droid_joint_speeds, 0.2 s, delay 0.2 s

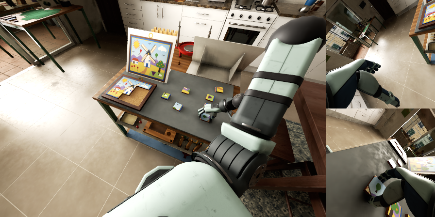R joints 148 39 -67 125 -54 -18 -98, 270 -415 25, 0 2 -100, 78 63 1, 47, tips 13 10 105, 20 69 105, 5 69 105, -8 34 54. L joints 170 63 37 111 75 -8 -42, 453 379 261, 0 0 -100, -99 -15 0, 81, tips 13 10 103, 18 -89 104, 3 -89 105, -11 -90 102. Torso joints 633. Base. Head -30 55. Camera 115 -36 576, 49 -29 -82, -50 -87 0

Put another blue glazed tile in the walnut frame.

[0.17, -0.26, -0.13, 0.10, -0.05, -0.12, 0.18, 0.62, 0.000, 0.000, 0.000, 0.000, -0.013, -0.002, 0.000, -0.012, -0.001, 0.000, 0.000, -0.006, 0.00, 0.00, 0.00, 0.00, 0.00, 0.00, 0.00, 0.00, 0.000, 0.000, 0.000, 0.000, 0.000, 0.000, 0.000, 0.000, 0.000, 0.000, 0.000, 0.000, 0.000, 0.000, 0.000, 0.00, 0.00, 0.00]
